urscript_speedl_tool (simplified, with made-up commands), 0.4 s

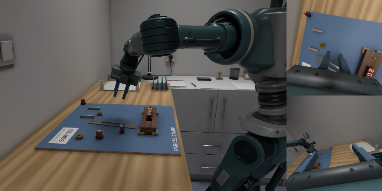R 295 45 1153, -100 7 -1, -1 4 100, 110. L -96 256 863, -29 93 23, 95 30 -2, 27. Base. Camera 363, 0 29 96, 100 -1 0

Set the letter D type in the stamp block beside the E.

right: speedl(in_tool([0.000, 0.000, 0.000, 0.00, 0.00, 0.00]), a=5)
right: rq_move(0)
left: speedl(in_tool([0.119, -0.175, 0.094, -0.05, 0.07, -0.03]), a=5)
left: rq_move(186)
set_base([0.000, 0.000, 0.000])
